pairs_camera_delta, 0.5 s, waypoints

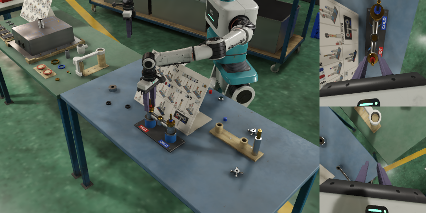R -190 -459 2201, 0 79 61, 11 -60 79, 32. L -49 0 1715, 0 80 60, -57 50 -66, 40. Base. Camera 1168, 0 -79 -61

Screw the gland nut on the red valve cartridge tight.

R: position x=+0 y=+0 z=+0 | L: position x=+0 y=+1 z=+0 rotation rx=+0.2 ry=+50.3 rz=+38.4 grip=-11 | base forward=+0 left=+0 turn_left=+0.0
